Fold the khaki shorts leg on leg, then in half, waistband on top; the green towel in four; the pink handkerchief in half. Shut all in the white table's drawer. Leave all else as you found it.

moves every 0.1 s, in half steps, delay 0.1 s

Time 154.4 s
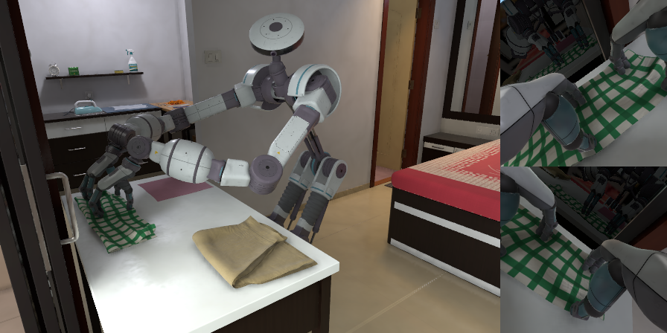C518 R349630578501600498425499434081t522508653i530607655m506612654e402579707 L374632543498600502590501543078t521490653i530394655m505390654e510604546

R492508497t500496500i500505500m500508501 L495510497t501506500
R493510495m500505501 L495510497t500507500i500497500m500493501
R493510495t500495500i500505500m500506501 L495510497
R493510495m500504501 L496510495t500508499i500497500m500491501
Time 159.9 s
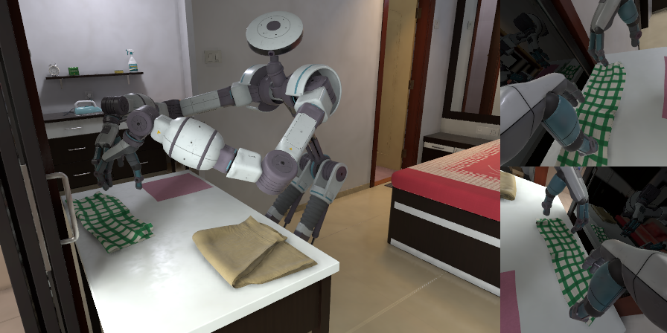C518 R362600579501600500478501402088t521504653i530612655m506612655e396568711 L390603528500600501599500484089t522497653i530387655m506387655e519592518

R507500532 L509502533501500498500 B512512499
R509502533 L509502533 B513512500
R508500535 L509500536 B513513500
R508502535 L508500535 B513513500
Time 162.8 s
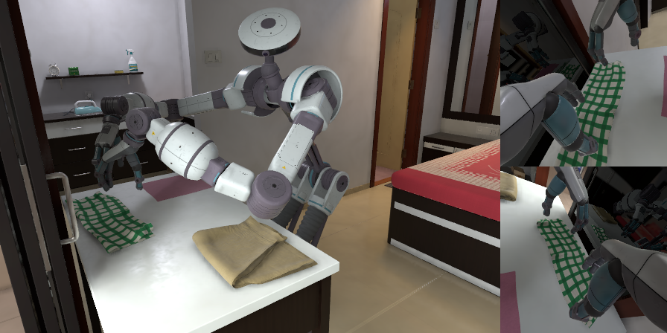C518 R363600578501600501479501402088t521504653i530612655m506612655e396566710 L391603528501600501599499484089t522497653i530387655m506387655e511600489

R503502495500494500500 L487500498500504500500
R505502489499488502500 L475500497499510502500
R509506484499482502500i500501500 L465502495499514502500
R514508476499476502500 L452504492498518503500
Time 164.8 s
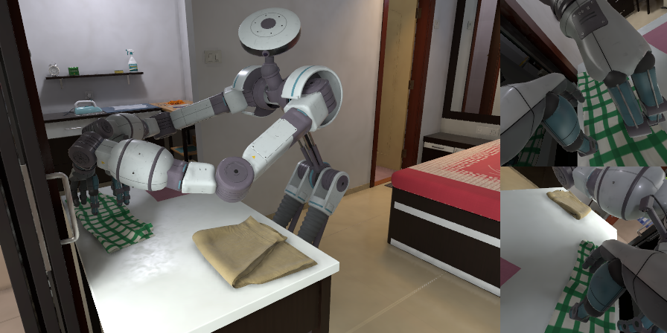C518 R378619546498600497557498418090t521503653i530613655m506613655e392579672 L358622527495600498572502430090t522497653i530387655m506387655e485592505

R502534497500498500500 L499534502
R500530500 L500528500499500502500
R500524500 L500522500
R500514500 L500514500
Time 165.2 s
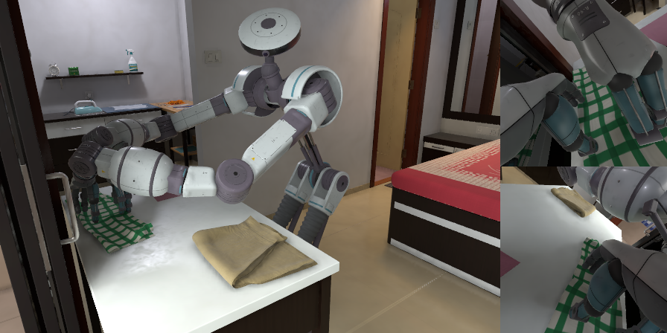C518 R378626544498600497559498420090t521503653i530613655m506613655e393583670 L357628527495600498570502429090t522497653i530387655m506387655e485595507

R500508500 L500508500
hold
hold
Lm500499500
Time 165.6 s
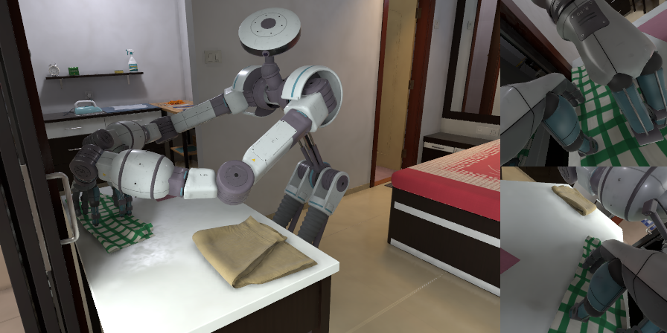C518 R378628544498600497559498420090t521503653i530613655m506613655e393584670 L357630527495600498570502429090t522497653i530387655m506387655e485596507

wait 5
L500502500
R500504500 L503504502
R500506500 L507506505
R500508500 L505508503
R501506498 L502506501
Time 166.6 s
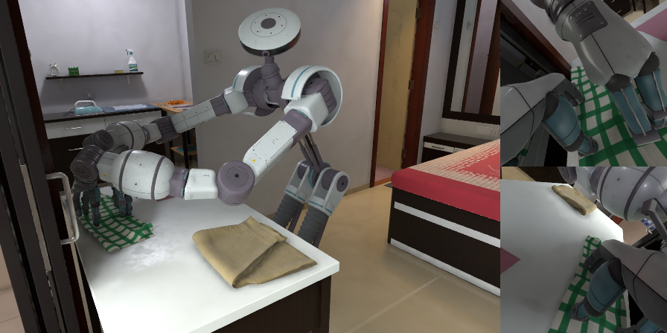C518 R378629544498600497559498420090t521503653i530613655m506613655e394584670 L358631527495600498570502429090t522497653i530387655m506386654e486597507

R500508500 L498506499
R500508500 L498506499
R500508500 L500508500m500501500
Lt499500501
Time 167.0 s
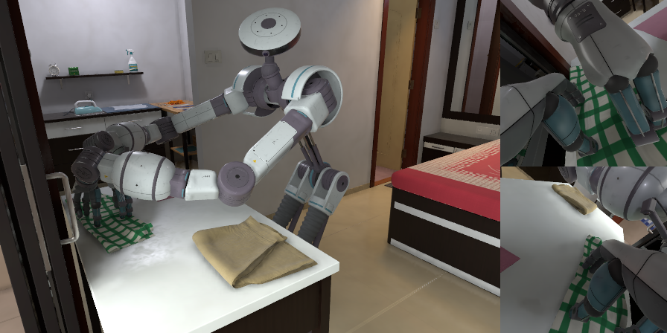C518 R379630544498600497559499420090t521503653i530613655m506613655e394584670 L358632527495600497570502429090t522497653i530387655m506386654e486597507

R498508499
Ri500500499
hold
hold
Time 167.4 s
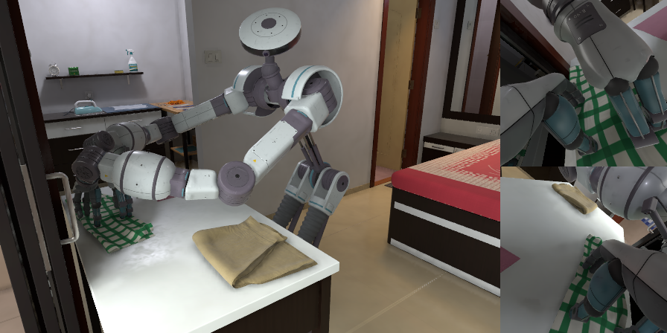C518 R379630544498600497559499419090t521502653i530613655m506613655e394584670 L358632527495600497570501429090t521497654i530387655m506387654e486597507

Rt501501500
Rm500501500
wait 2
Lt501500499
L498508499499500497500
R500508500500500500500m499501500
hold
Ri500500501 L498508499i500499500m500499500
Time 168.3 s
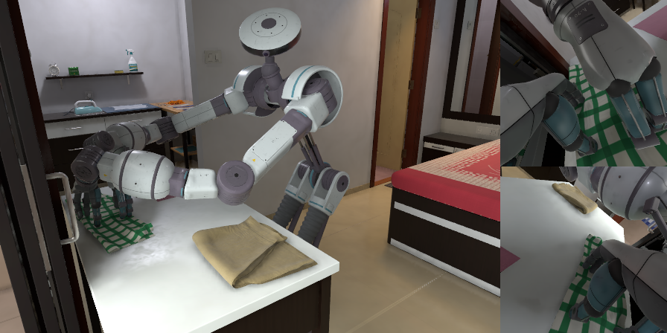C518 R379630544497600497559500420090t521502653i530613654m506613654e394584670 L358632527497600496570500429089t521497653i530388655m506387654e485596507

R498508499
hold
Rt501501500
Lt500500501
Lm499499500
hold
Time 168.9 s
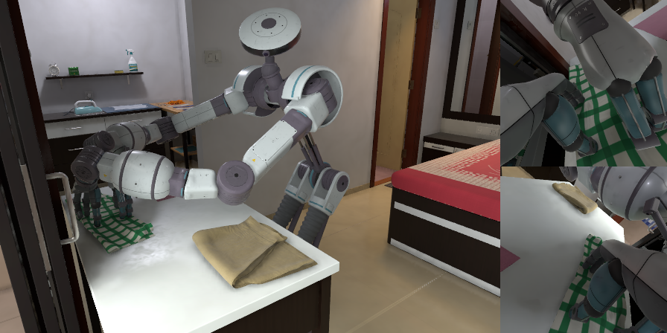C518 R378630544497600497559499420090t521502653i530613655m505614654e394584670 L358632527496600496570500429090t521498653i530387655m506387654e485596508

hold
Rm501500500 L499510497500500500500
Ri500499499 Lt500499500
Lm500500501
Rt500503500m500498500 Li500502500m500502501
Rt500502500i500498500m500499500 Lt500501500i500501500m501500500
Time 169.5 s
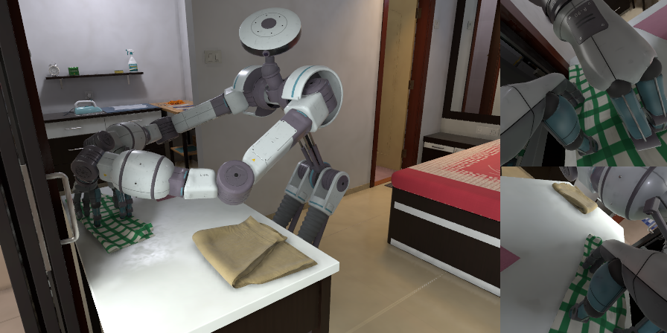C518 R378630544497600497559499419090t521502653i530613654m506614654e394584670 L358632527496600496570499429090t521497653i530387655m505387654e485596508

Rt500511501i500492501m500497500 Lt500488501i500508501m500504500
Rt501519501i500487501m500494500 Lt501475499i500516500m500509499
Rt501525500i499484501m500492500 Lt502464497i500522499m500512499
R500510500t502527497i499483499m500490499 Lt502466496i500521498m500513499
Rt502519497m500491499 Lt502477496i500516498m500512499
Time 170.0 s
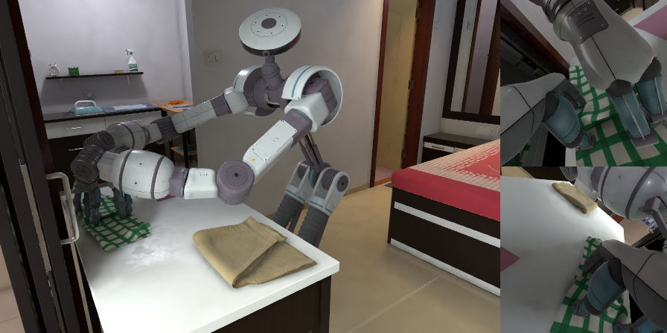C518 R378630544497600497559500419069t521515654i530602655m506608654e394584670 L358632527497600496570499429061t521479653i530402655m506395654e485596507

Rt501510498i500491498m500490499 Lt500497499i500505499m500505500
Rt500501500i501494499m500492500 L499508497498500499500t499518503i500490501m500496501
Rt499497501i501496500m500494501 Lt498530503i500481501m500490501
Rt499496502i501499501 Lt498529502i500480501m500491501
